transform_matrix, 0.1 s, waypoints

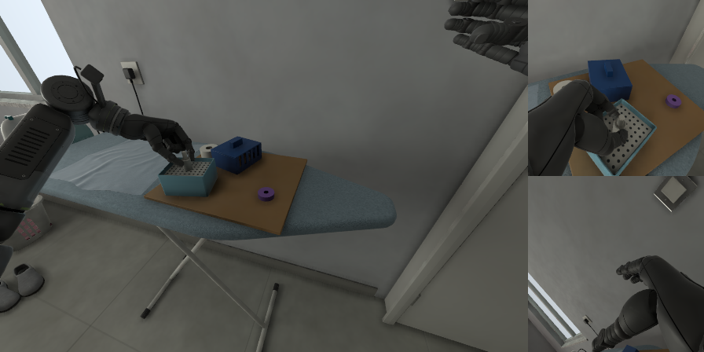R 555 -213 1202, 31 94 11, 88 -33 35, 96, tips 15 -12 123, 21 106 124, 4 106 125, -13 107 122, -28 104 102. L 633 228 964, -31 -59 -75, -88 47 0, 6, tips 15 -33 124, 16 -63 125, 7 -45 62, -10 -43 56, -22 -42 51. Camera 251 8 1177, 83 8 -55, 8 -100 -2
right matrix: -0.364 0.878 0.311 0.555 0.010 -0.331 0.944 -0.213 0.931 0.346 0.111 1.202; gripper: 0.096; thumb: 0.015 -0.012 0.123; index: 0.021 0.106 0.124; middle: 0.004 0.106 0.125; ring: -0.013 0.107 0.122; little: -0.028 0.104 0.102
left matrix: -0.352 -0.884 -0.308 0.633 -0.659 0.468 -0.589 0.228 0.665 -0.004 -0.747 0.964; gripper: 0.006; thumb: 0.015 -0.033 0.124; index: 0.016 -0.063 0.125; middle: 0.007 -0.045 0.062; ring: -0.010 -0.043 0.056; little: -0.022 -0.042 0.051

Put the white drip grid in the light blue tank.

right matrix: -0.365 0.877 0.311 0.554 0.010 -0.331 0.944 -0.213 0.931 0.347 0.112 1.202
left matrix: -0.352 -0.884 -0.308 0.633 -0.659 0.468 -0.589 0.228 0.665 -0.005 -0.747 0.961; gripper: 0.011; thumb: 0.015 -0.029 0.124; index: 0.015 -0.066 0.125; ring: -0.010 -0.043 0.055; little: -0.021 -0.041 0.052
